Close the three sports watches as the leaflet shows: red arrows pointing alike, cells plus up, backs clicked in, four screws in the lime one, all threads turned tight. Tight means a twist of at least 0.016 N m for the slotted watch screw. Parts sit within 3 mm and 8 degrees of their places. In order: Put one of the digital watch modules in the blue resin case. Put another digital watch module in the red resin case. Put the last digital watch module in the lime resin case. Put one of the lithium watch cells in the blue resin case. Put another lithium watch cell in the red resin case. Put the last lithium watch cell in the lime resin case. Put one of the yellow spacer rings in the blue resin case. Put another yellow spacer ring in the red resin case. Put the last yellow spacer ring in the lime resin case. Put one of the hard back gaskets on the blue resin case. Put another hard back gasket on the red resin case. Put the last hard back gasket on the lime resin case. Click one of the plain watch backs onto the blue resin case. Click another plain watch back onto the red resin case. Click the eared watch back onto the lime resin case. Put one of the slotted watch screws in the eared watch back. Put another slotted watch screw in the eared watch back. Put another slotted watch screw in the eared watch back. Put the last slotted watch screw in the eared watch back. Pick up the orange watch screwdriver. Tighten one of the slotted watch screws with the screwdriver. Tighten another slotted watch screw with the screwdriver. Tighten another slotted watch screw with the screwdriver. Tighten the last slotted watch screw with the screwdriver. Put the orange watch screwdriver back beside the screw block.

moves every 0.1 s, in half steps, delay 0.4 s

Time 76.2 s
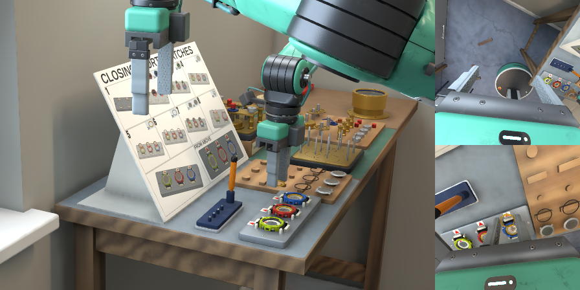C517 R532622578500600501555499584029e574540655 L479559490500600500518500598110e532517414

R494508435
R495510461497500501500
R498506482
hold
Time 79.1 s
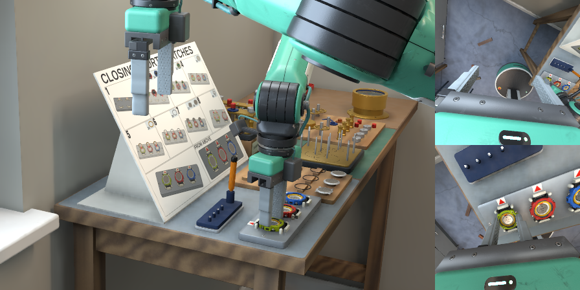C517 R528626551500600500555500584033e555543634 L479559490500600500518500598110e532517414

R537490588
R539498595
R541498596
R541498596e588500570
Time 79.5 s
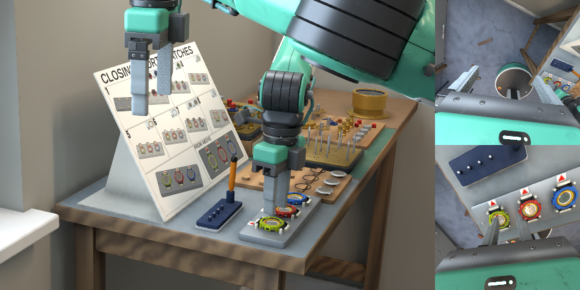C517 R533622563500600500555500584038e562540643 L480559490500600500518500598110e532517414

R541498596e591500562
R539500592e591506555
R536504582
R530510569
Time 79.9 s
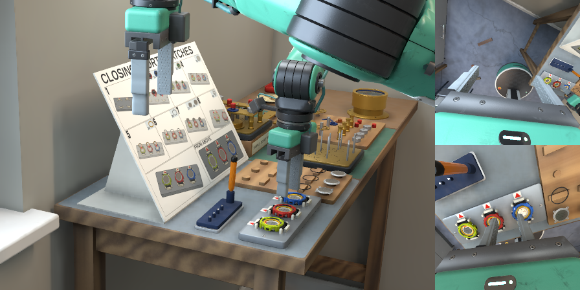C517 R541622584500600500555500584038e580540660 L479559490500600500518500598110e532517414

R519518547
R510522524
R504514508
hold
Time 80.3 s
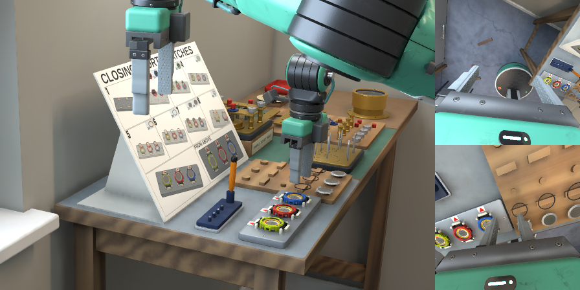C517 R548624600500600500555501584038e600543671 L480559490500600500518500598110e532517414

hold
hold
hold
hold
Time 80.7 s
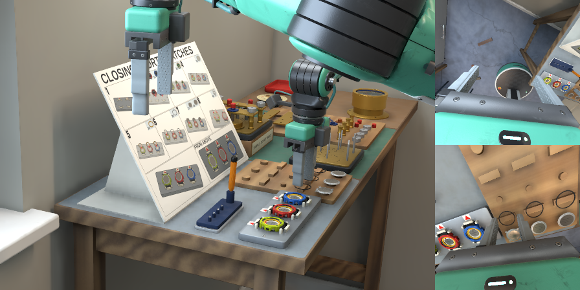C517 R548626602500600500555500584038e602544673 L480559490500600500518500598110e532517414

R501498496
hold
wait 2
R502506501
R502512501
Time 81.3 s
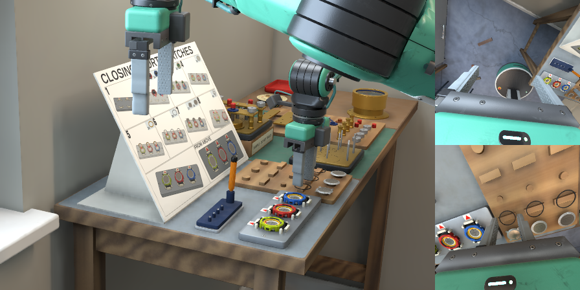C517 R548626602500600500555500584038e602544672 L480559490500600500518500598110e532517414

R502512501
R503508499
hold
R501500498500500500494
hold
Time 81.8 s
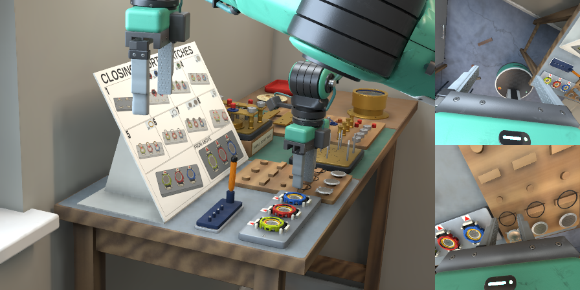C517 R548628602500600500555500584038e602545672 L480559490500600500518500598110e532517414

hold
hold
hold
hold
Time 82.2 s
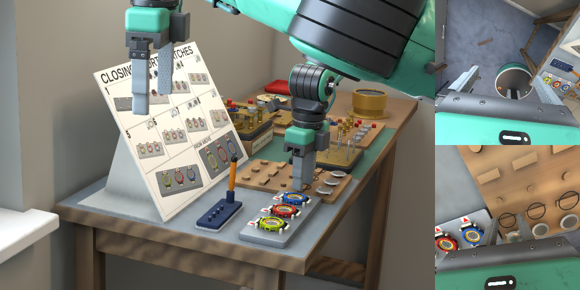C517 R548629602500600500555500584034e602545672 L480559490500600500518500598110e532517414

R502484497
R500470490
R489466463e462478481
R481470436
R476482425
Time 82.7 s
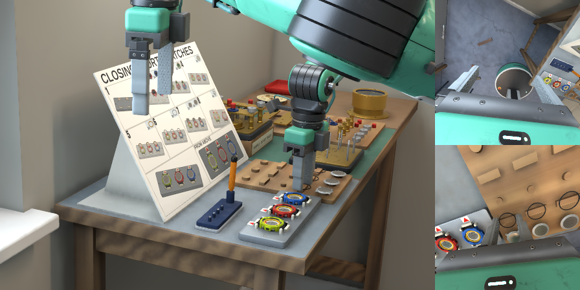C517 R548628602500600500555500584034e602545672 L479559490500600500518500598110e532517414

R478496429
R486508447
R491512467
R497508486
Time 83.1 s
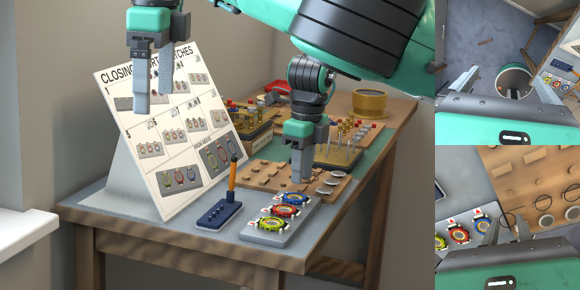C517 R545622593500600500555500584034e591541667 L480559490500600500518500598110e532517414

hold
R503500499
hold
hold
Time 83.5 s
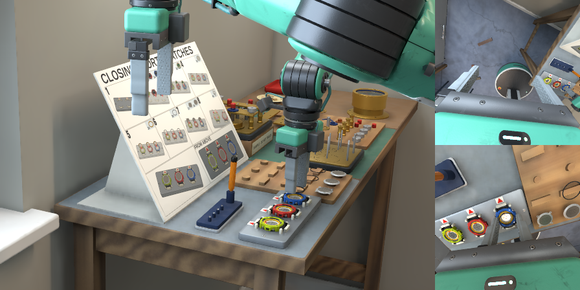C517 R542624583500600500555500584034e582542661 L479559490500600500518500598110e532517414

R503504499
R503510499
R501512498
R500508500
hold
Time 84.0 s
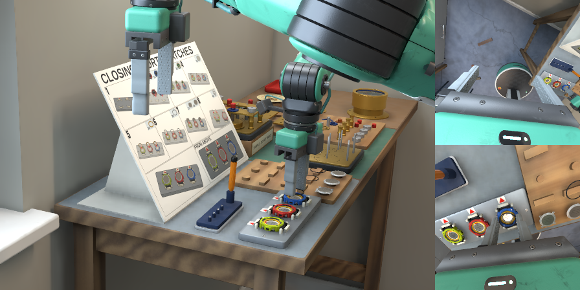C517 R542624583500600500555500584034e582542662 L479559490500600500518500598110e532517414

hold
R502498501
R502496501
R500498500
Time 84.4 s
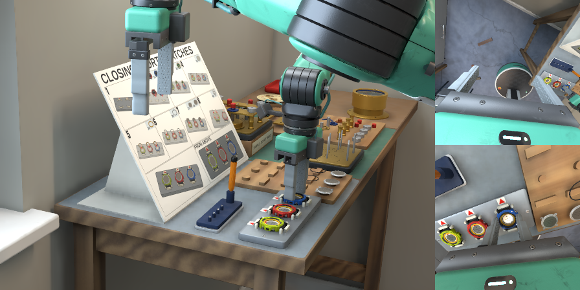C517 R542626583500600500555500584034e582543661 L480559490500600500518500598110e532517414

R501502498e495496497
hold
hold
hold
hold
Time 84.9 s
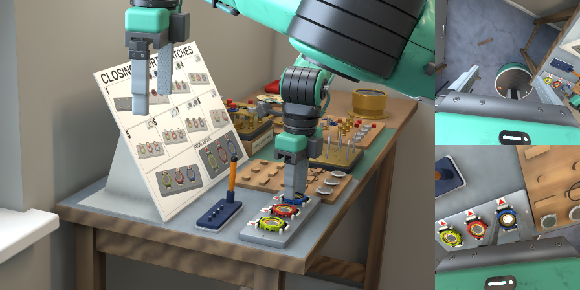C517 R542626583500600500555500584034e582543661 L479559490500600500518500598110e532517414

R502498501
hold
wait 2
R501498498500500500504
hold
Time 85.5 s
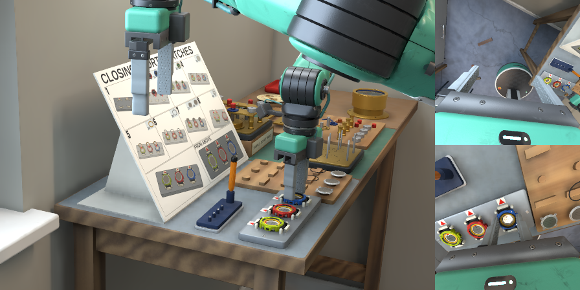C517 R542626583500600500555500584034e582542661 L479559490500600500518500598110e532517414

hold
hold
R505486506
R511474520
R521474548
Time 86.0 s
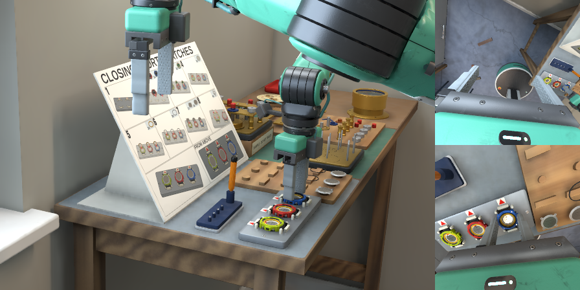C517 R542626583500600500555500584038e582542661 L479559490500600500518500598110e532517414

R533484576
R539494595
R540500598e606510543
R536504590e597510532
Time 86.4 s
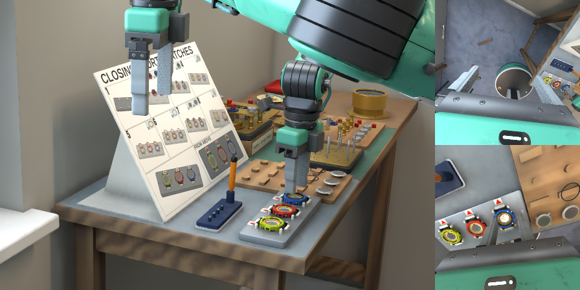C517 R545622590500600500555500584038e588541665 L479559490500600500518500598110e532517414

R530506576
R519516550
R510522524
R504516508
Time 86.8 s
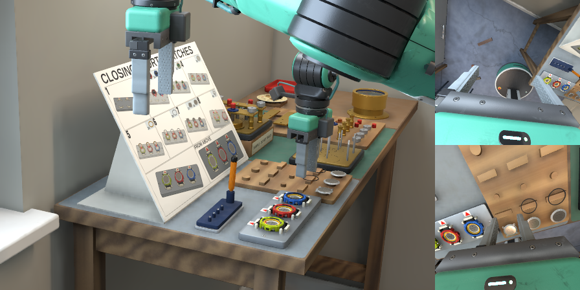C517 R551623608500600500555501584038e611544675 L480559490500600500518500598110e532517414

hold
hold
hold
R502506497502500501500
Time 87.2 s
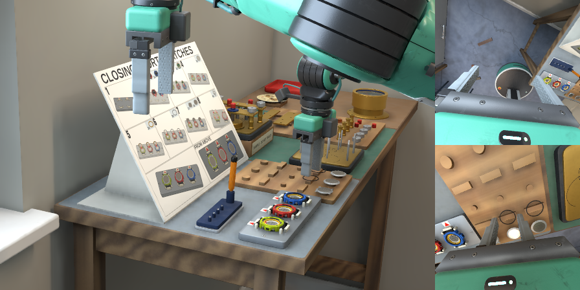C517 R554626616500600500555500584038e619547677 L479559490500600500518500598110e532518415

R502512497
R501512498
R501508498
hold
hold
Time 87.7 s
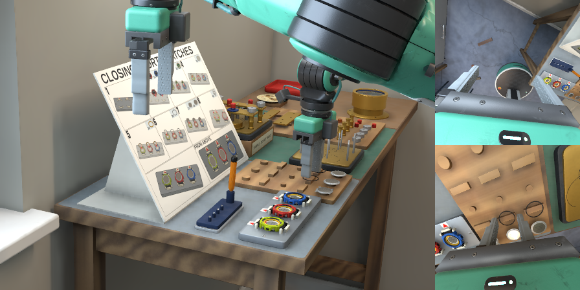C517 R554628615500600501555500584038e618547677 L480559490500600500518500598110e532518415

R501502498500500500494
hold
hold
hold
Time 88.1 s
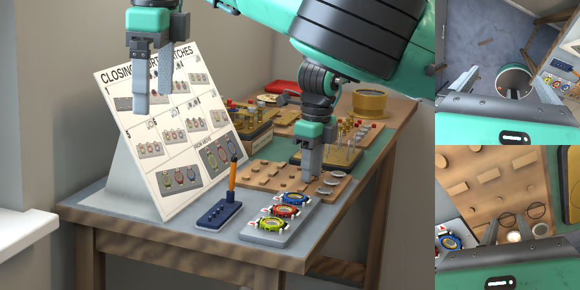C517 R554629615500600500555500584038e618547677 L480559490500600500518500598110e532517415

hold
hold
R502486497
R498472489
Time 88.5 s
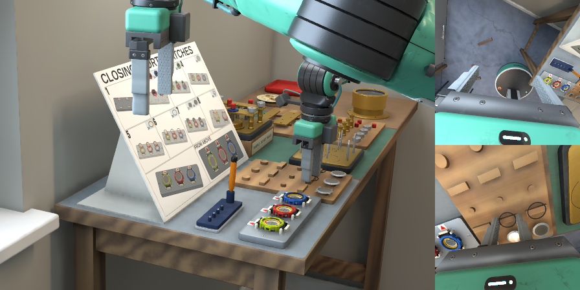C517 R554629615500600500555500584034e618547677 L480559490500600500518500598110e532518415

R488464465
R477468438e429474480
R469480418e404474471
R466492409e392480460
R466500404e390486452
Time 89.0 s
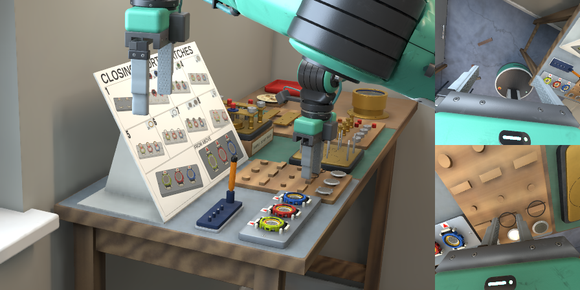C517 R553625614500600500555500584034e615546676 L480559490500600500518500598110e532518415

R466498404e395490445
R467498407e403494443
R467498410e408496437
R472500418e421500441
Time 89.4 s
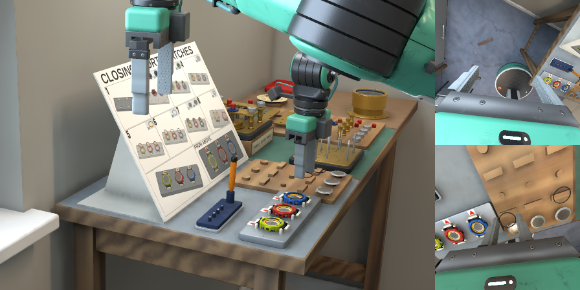C517 R545622593500600501555499584034e593541668 L479559490500600500518500598110e532517414

R475504430e435502446
R482508452
R490510472
R496508488
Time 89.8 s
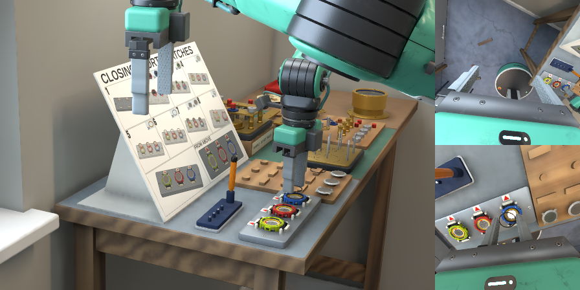C517 R539622576500600501555499584034e574540655 L479559490500600500518500598110e532517414

hold
hold
hold
hold
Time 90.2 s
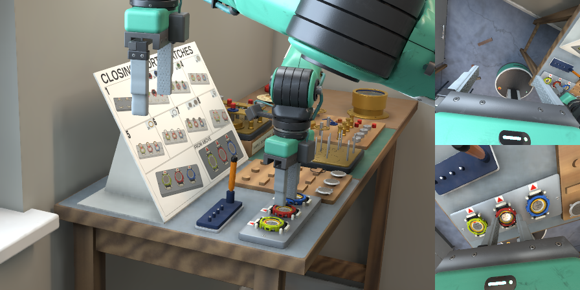C517 R535624567500600501555499584034e567541648 L479559490500600500518500598110e532517414

hold
hold
R503498502
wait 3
R501506498
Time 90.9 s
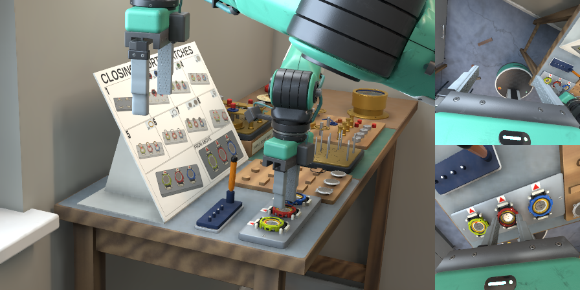C517 R535624567500600501555500584034e567541649 L479559490500600500518500598110e532517414

R501512498
R503512499
R502508501
hold
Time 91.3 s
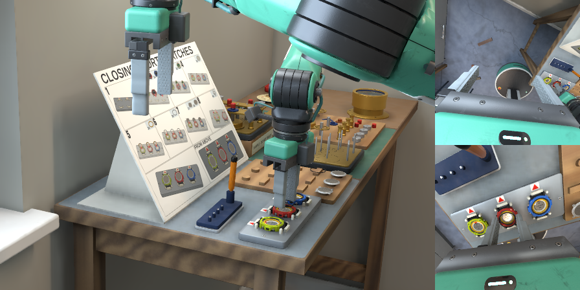C517 R535625567500600501555500584034e567541649 L480559490500600500518500598110e532517414

hold
hold
R502502501500502500504
hold
R502502501500500500500
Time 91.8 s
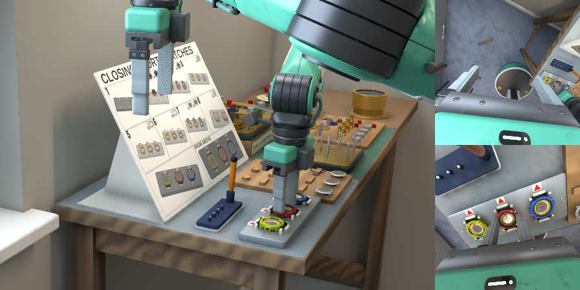C517 R535626567500600501555500584034e567542648 L480559490500600500518500598110e532517414

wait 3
R506490509
R510478521
R522474546
R532482570
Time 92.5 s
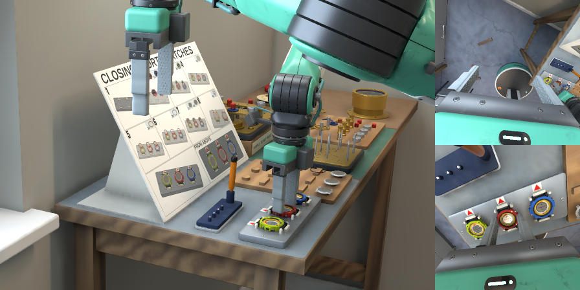C517 R535626567500600500555500583038e567542649 L480559490500600500518500598110e532517414

R537490588e584496565
R539496595e594500564
R539498595e599506560
R541498593e600512552
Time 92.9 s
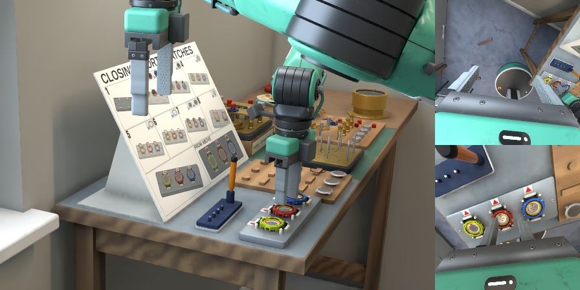C517 R539622576500600500555500583038e576541657 L479559490500600500518500598110e532517414

R541498596e607514546
R541498596e608518537
R539498595e608520530
R539500592e607524524
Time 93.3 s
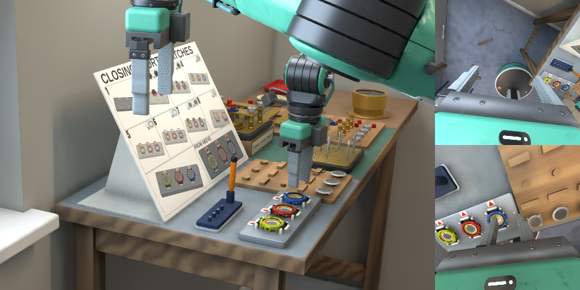C517 R546622594499600500555501583038e598541670 L480559490500600500518500598110e532517414

R536504582e589520515
R530510569e572518508
R520518545
R510522524
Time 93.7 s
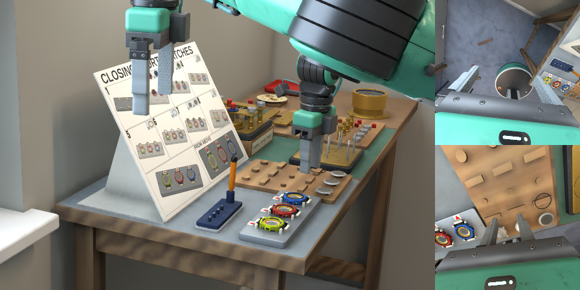C517 R554622615500600500555500583038e623546678 L480559490500600500518500598110e532517414

R504512508
hold
hold
R501498498
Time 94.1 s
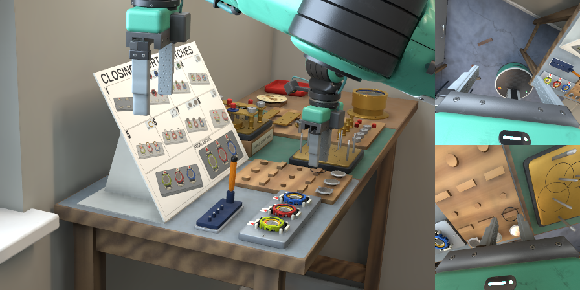C517 R560626629500600500555500583038e634550680 L480559490500600500518500598110e532517414

hold
hold
R501498496
hold
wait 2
